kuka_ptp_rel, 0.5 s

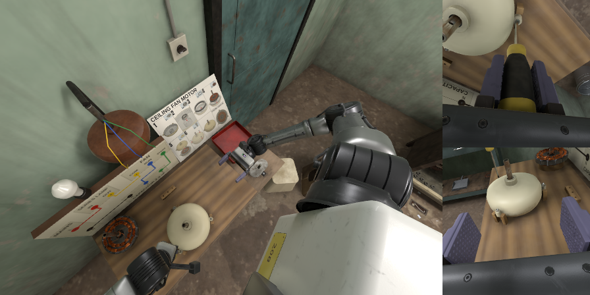R joints -17 62 -33 106 -20 46 -133, 277 -254 1000, 26 96 -9, 96 -26 0, 94. L joints 74 34 -116 132 -125 75 -59, 290 117 1024, 0 0 -100, -27 96 0, 29. Torso joints 546. Base. Camera 193 -52 1674, 23 -37 -90, -85 -53 0

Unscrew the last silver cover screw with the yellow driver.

R: PTP_REL {A1 -0.09, A2 0.04, A3 0.04, A4 0.03, A5 0.04, A6 0.01, A7 -0.05}
L: PTP_REL {A1 8.34, A2 -5.00, A3 -9.94, A4 -0.53, A5 1.17, A6 -8.24, A7 -46.86}
L: GRIP(0.0)
